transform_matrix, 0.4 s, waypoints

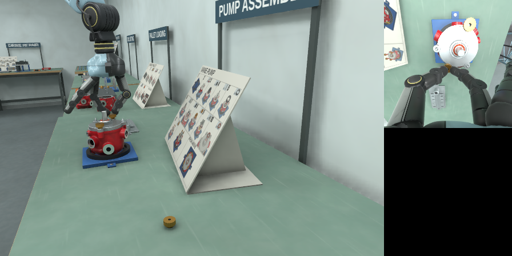R 580 -129 143, 1 0 -100, -99 15 -1, 3, tips 0 -12 174, 30 126 155, 0 15 179, -30 126 155. Base. Camera 438 -1064 338, 40 87 -28, 91 -42 -2
matrix: -0.150 -0.989 0.006 0.580 -0.989 0.150 -0.002 -0.129 0.001 -0.006 -1.000 0.143; gripper: 0.003; thumb: 0.000 -0.012 0.174; index: 0.030 0.126 0.155; middle: 0.000 0.015 0.179; ring: -0.030 0.126 0.155
base: 0.000 0.000 0.000

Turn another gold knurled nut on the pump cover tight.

matrix: -0.031 -0.999 0.007 0.582 -1.000 0.031 0.000 -0.129 0.000 -0.007 -1.000 0.141; gripper: 0.015; thumb: 0.000 -0.026 0.179; index: 0.030 0.126 0.156; middle: 0.000 0.015 0.178
